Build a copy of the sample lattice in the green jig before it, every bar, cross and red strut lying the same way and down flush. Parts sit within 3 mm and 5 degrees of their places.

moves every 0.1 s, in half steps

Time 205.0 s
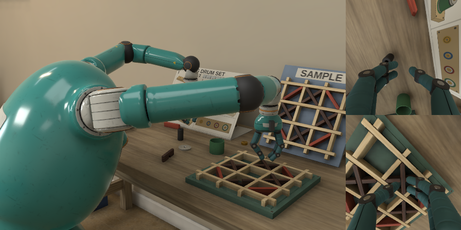C515 R577612535503600501600497505015t500483645i512515646m488515647e544545467 L517608624501600500585500552023t500520646i512481646m488481647e446541648

R477512499 L451504592499466502500e436492519
R493520501 L451504592502466501500e437490515
R500522500 L451502592502466501500
R500518500 L452502591500468500500
R498514499 L459504580500472500500
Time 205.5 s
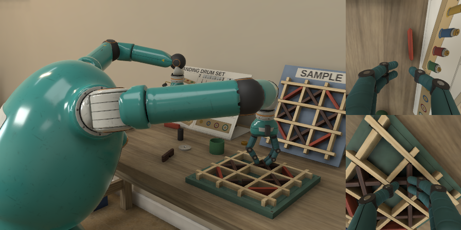C515 R574617535501600501600499504017t500482645i512517646m488517647e544547467 L503609650500600499564500576023t500520646i512481646m488481647e429539653

R500502500 L467502564500476500500
R500478500t500499500 L483502536500486500500
R494454504500502500500e496472498 L495500511
R463454515500510500500e494466498 L500498500502500501500
R430470530500518500500e495472502
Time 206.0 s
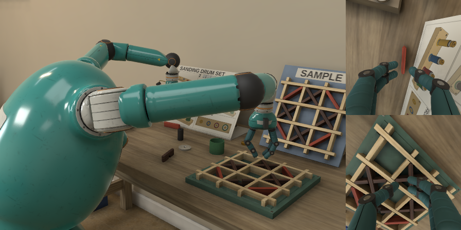C515 R571610536501600501600499501017t500482645i512517646m488517647e543542466 L498609658500600500555500583023t500520646i512481646m488481647e424540653

R411484537500522500500
R409494538498522499500
R409498538497522501500
R407498538499522502500
R407496538499522502500
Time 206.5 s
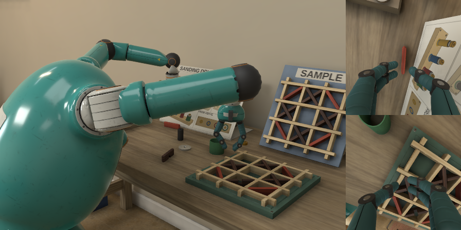C515 R546607546501600500598499480017t500482645i512517646m488517647e542539472 L498610658500600500555500583023t500520646i512481646m488481647e425539653

R409498536499522502500e493482543
R409498538500522500500
R411498537500522500500
R422498533502518501500
R438500524502514501500
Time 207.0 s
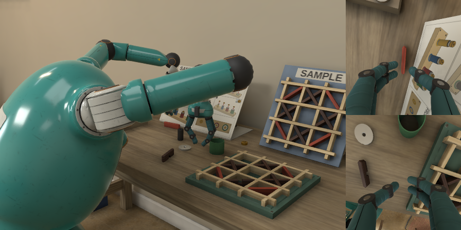C515 R521607556501600500592499461018t500482645i512517646m488517647e540535485 L498609658500600500555500583023t500520646i512481646m488481647e424540653

R466498514500508500500
hold
hold
hold
L500534500
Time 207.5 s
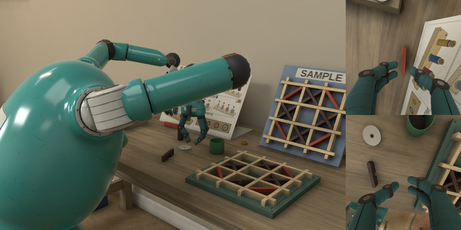C515 R517607557501600500591499458018t500482645i512517646m488517647e539535488 L499609658500600500555500583023t500520646i512481646m488481647e425540653

L500566500t500499500
R500502500 L500564500t500495498i500503499m500503499
L500544500t500496500i500503500m500503500
L500528500t500495500i500504500m500505500
L500520500i500504501
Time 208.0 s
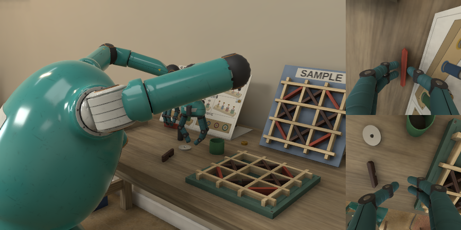C515 R517607557501600500591499458018t500482645i512517646m488517647e539535488 L499623658500600500555500583016t500516645i512483646m488483646e427544654

L500510500498502499500t500495500i500504500m500505500
Lt500495500i500505500m500505500
L500500500500500500500t500495500i500505500m500505500
Lt500495498i500504499m500503499
Lt500486493i500511495m500510495
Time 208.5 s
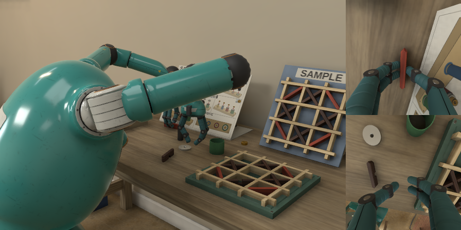C515 R517607557501600500591499458018t500482645i512517646m488517647e539535488 L499624658500600499556501583009t500513646i512487647m488487647e427544654

Lt500477486i500517491m500517491
Lt500475485i500519490m500520490
Li500520491
Lt500476487m500520491
hold
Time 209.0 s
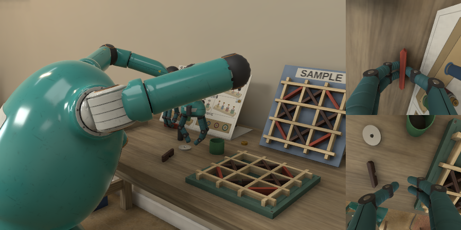C515 R517607557501600500591499458018t500482645i512517646m488517647e539535488 L499625658500600499556501583006t500511645i512488646m488488646e427545654

R497500503t500497500i500503500m500503500 L500494500
R476502512 L500474500e499484497
R453504526t500498500 L501450498
R431506537 L506428490
R420506543502500501500 L515422478
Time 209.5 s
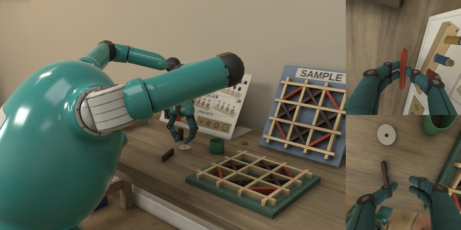C515 R505608563501600499591499458023t500479645i512519646m488519647e536535495 L500612657500600499556500583006t500511645i512488646m488488646e426541653

R426506539e473498560 L532436459
R442506530e476496548 L547458439502500501500
R469504518 L554478427
L554490425
R500498500 L548496435
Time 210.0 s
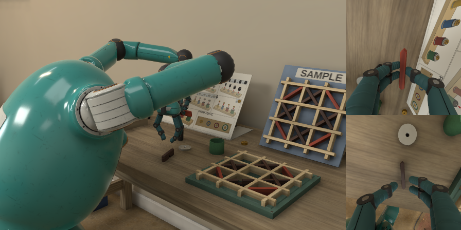C515 R495609569500600500591500458023t500479645i512519646m488519647e531535506 L512604639500600500556500583006t500511645i512488646m488488646e437538651

L538498451
L520498473
hold
L500500500
L500500500
R500506500
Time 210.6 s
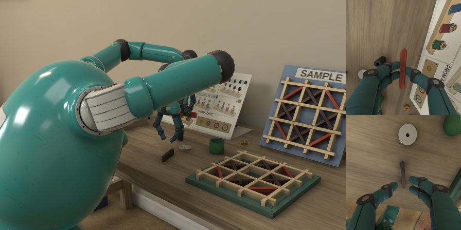C515 R495609569500600500591500458023t500479645i512519646m488519647e531535505 L516603634500600500556500583006t500511645i512488646m488488646e443539649

R500534500
R499562497t500502500i500497500m500498500
R499560497t500505499i500497499m500496499
R498544499t500503500i500497500m500497500
R500530500t500504500i500496500m500495500
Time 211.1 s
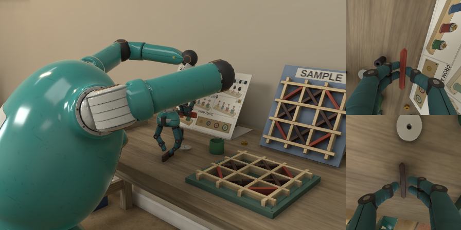C515 R494621568500600500591500458017t500483645i512517646m488517646e532542507 L516603634500600500556500583006t500511645i512488646m488488646e443539649

R500520500t500504501
Rt500504500i500496500m500495500
R500502500t500505500i500496500m500495500
Rt500501500i500496500m500495500
Rt500502499i500499499m500498499
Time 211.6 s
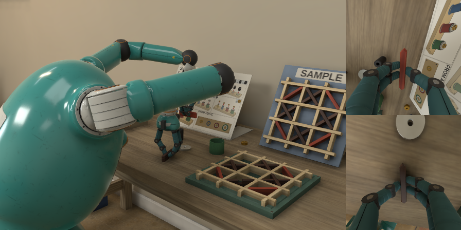C515 R494623569500600500591500458009t500486646i512513647m488512647e532543508 L516603634500600500556500583006t500511645i512488646m488488646e443539649

Rt500512495i500492497m500492496
Rt500522489i500486494m500485493
Rt500526485i500481491m500481490
Rt500524486m500481491
Rt500524487i500480491m500480491
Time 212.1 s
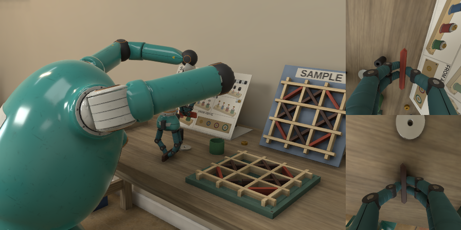C515 R494623568500600500591500458006t500489644i512512646m488512646e532543508 L516603634500600500556500583006t500511645i512488646m488488646e443539649

hold
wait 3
R498500499
hold
hold
hold
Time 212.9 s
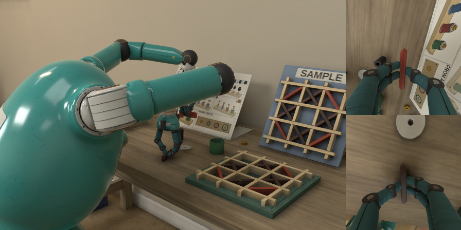C515 R494623568500600500591500458006t500489645i512512646m488512646e532543508 L516603634500600500556500583006t500511645i512488646m488488646e443539649

R500466500e497472497
R504434495 L502500494500498500500
R521422476500498500500 L516500472500494500500e519492490
R541428452499496502500 L532500442500488500500
R560450432499492502500 L546500419500484500500
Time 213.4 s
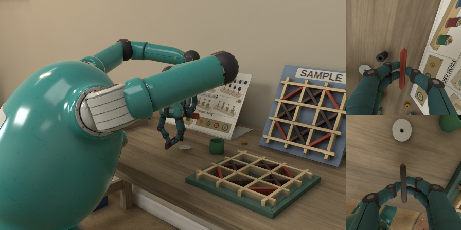C515 R499608563500600500591500459006t500489645i512512646m488512646e535534499 L520604628500600500552500586006t500511645i512488646m488488646e448538647

R569472422498486499500 L551502406498482499500
R571488417497484501500 L555502403498480499500
R572496415497484501500e520496394 L555502403496478498500
R572498415500484500500 L553502403496480500500
R571498417500484500500 L553502403496480500500
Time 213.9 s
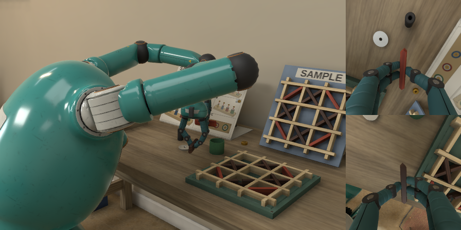C515 R519604541500600500596500473006t500489645i512512646m488512646e541533470 L534604602500600498535502594006t500511645i512488646m488488646e467540636

R572498415497484501500 L555502403496480500500
R572498415497484501500 L555502403496480500500e562500433
R571498417500484500500 L553502403496480498500
R571498417500484500500 L553500403496480498500
R572498415498484499500e475500423 L552502405496480500500t500477488i500521490
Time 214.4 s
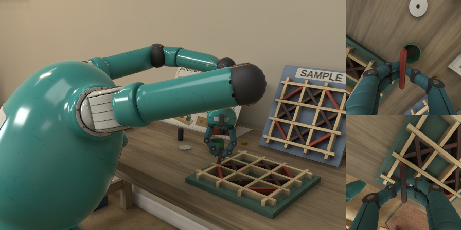C515 R539603518499600500599501488006t500489645i512512646m488512646e538535443 L549605575500600494516506599006t500511645i512488646m488488646e485541616

R572500415498484499500e472496430 L552504405496480500500
R571498417500482500500 L552512405497480501500
R570498418500484500500 L551520406497480501500
R563498426500486500500 L539536425500486500500
R550498441500488500500 L527544450501494498500
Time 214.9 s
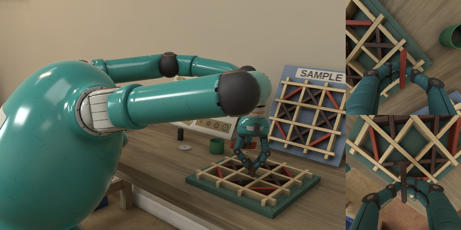C515 R558603495499600500600500503006t500489645i512512646m488512646e531536426 L563609550499600492498508600006t500511645i512488646m488488646e496547589

R529500466 L514530477
R508500490498498499500 L503508493
L500500500
hold
L500502500
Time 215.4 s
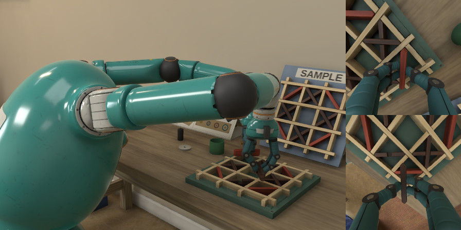C515 R562603491500600499600500506006t500489645i512512646m488512646e530536424 L564613547500600492498508600006t500511645i512488646m488488646e497549585

Rt500523488i500480490m500479490 L500508500498498499500
L502514501
L501516503498500499500
L500518500
L500520500
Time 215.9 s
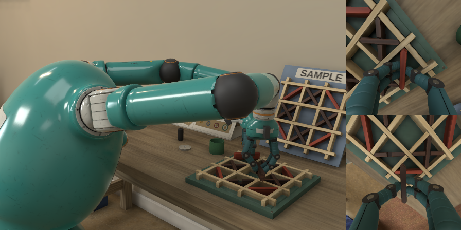C515 R562603491500600499600500506006t500489645i512512646m488511646e530536424 L565617547501600490497510600006t500511645i512488646m488488646e497551586

L500520500
L500522500
L500522500
L500514500
hold
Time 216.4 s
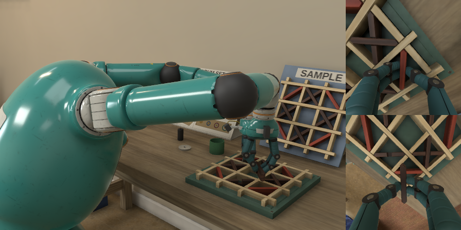C515 R562603491500600499600500506006t500489645i512512646m488511646e530536424 L565622547501600490497510600006t500511645i512488646m488488646e497554586

hold
Lt500488495i500511496m500510496
L500500500t500501500i500501500m500501500
Lt500501500i500499500m500499500
Lt500502500i500497500m500497500
L500500500t500503500i500496500m500496500
L500496500
L500478500i500499500m500499500
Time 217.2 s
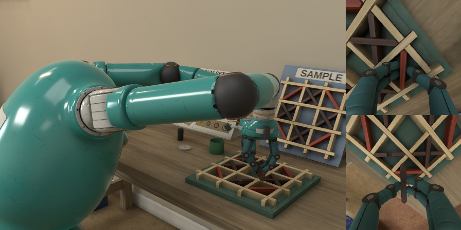C515 R562603491500600499600500506006t500489645i512512646m488511646e530536424 L565621547501600491497509600014t500515645i512484647m488484646e497554586

L501464503502500501500t500502500
L498474514509500499500i500499500
L499492523515500500500m500499500
L499504519513500501500t500501500
L500510506
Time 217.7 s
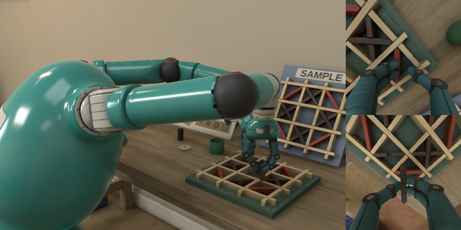C515 R562603491500600499600500506006t500489645i512512646m488511646e530536424 L564617551501600499497502600017t500517645i512483647m488483647e497550585

L500508500
R498500504 L500502500
R487502521 L499474502
R474504541501500498500 L493448506
R464510557500500494500 L465448522
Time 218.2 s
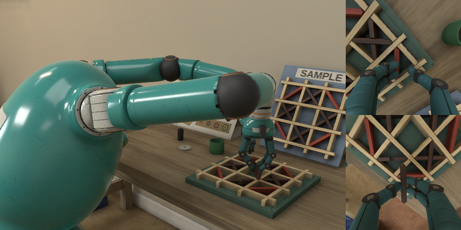C515 R559604496500600500600500505006t500489645i512512646m488511646e532536427 L564612551501600499497501600018t500518645i512483647m488483646e497547586

R457518562500500489500e519498534 L436468541502500501500
R466530551501500492500e517500533 L428484548
R483542532502500496500 L432492544
R493536512 L456496529
L482500512
